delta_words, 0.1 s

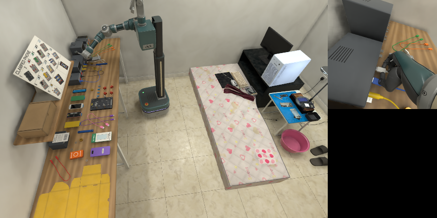R -889 1280 1626, -38 92 -4, 0 4 100, 5, tips 15 34 106, 18 62 110, 7 45 63, -11 43 55, -22 42 51. Base. Camera 1305, -1 80 60, 100 1 0

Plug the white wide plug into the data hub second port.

R right 11 down 1 away 2 tipnear 2 ccw 4 tipright 1 open 4t500496501i500502499m500500500r500500500l500500500 B500500500
